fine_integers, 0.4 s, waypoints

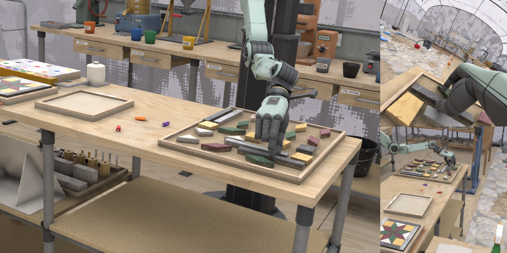R 656 575 49, 22 24 -95, 94 22 27, 16, tips 20 31 149, 20 80 150, 8 52 90, -14 48 80. Base. Camera 1836 1290 535, -71 -63 -31, -68 73 8
65566,57535,4898,18732,24347,5025,1564,1962,3146,14862,2037,7995,15008,804,5246,8984,-1354,4839,7970,0,0,0

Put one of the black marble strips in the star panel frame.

65712,57524,4325,18748,24346,5022,1597,1974,3127,14865,2017,8121,15019,798,5239,9017,-1354,4847,7955,-5,0,-6
